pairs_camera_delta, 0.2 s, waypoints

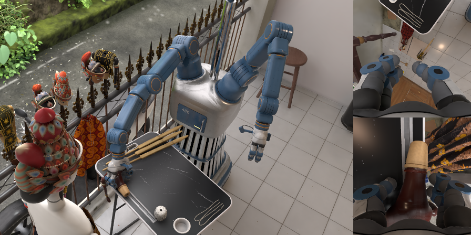R -265 294 1656, 1 95 30, -73 21 -65, 56, tips 0 -40 116, 15 38 117, -15 39 117. L 331 153 1514, -19 93 31, 13 -29 95, 19, tips 0 11 116, 15 -31 120, -15 -30 121. Camera 2086, 11 -72 -68

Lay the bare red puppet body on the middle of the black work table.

R: position x=+0 y=+2 z=+2 grip=-17 thumb thumb_x=+0 thumb_y=+11 thumb_z=+0 index index_x=+0 index_y=-11 index_z=+0 middle middle_x=+0 middle_y=-11 middle_z=+0 | L: grip=-1 thumb thumb_x=+0 thumb_y=+0 thumb_z=+0 index index_x=+0 index_y=+0 index_z=+0 middle middle_x=+0 middle_y=+0 middle_z=+0
